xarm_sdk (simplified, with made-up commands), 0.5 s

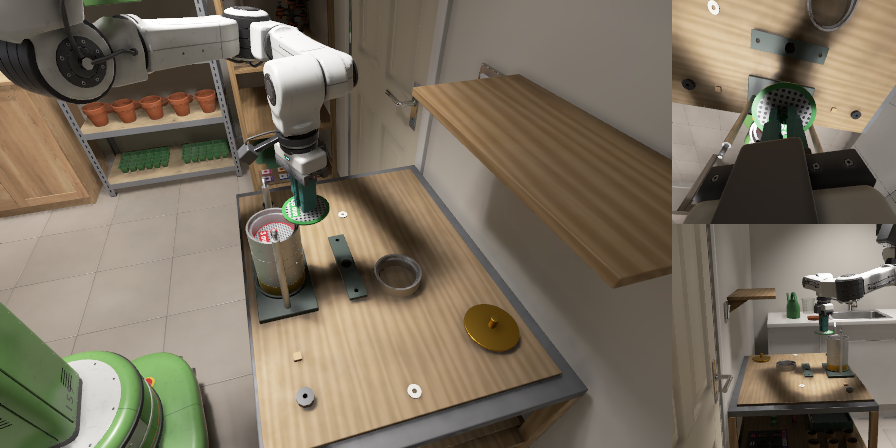R 630 -135 229, 1 0 -100, 21 -98 0, 12. Base. Camera 467 -651 658, 30 68 -67, 91 -42 -2
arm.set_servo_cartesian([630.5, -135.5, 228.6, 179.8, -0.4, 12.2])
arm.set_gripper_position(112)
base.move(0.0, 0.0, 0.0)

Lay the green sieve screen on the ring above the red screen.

arm.set_servo_cartesian([563.5, -123.9, 221.3, 179.7, 0.0, 10.0])
arm.set_gripper_position(3)
